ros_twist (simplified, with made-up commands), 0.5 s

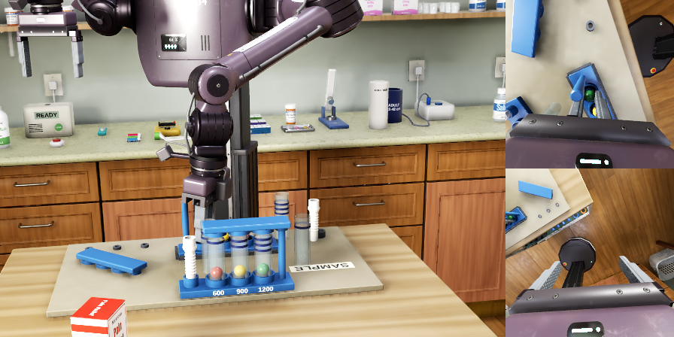R 393 -206 336, 0 0 -100, 0 -100 0, 110. L 513 158 50, -2 -11 -99, -99 11 0, 19. Base. Camera 1679 588 498, -93 -26 -25, -27 96 -2

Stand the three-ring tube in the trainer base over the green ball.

right_twist: {linear: {x: 0.000, y: 0.000, z: 0.000}, angular: {x: 0.00, y: 0.00, z: 0.00}}
right_gripper: {position: 0.110}
left_twist: {linear: {x: -0.001, y: -0.001, z: 0.001}, angular: {x: 0.00, y: 0.00, z: 0.00}}
left_gripper: {position: 0.034}
cmd_vel: {linear: {x: 0.000, y: 0.000}, angular: {z: 0.000}}
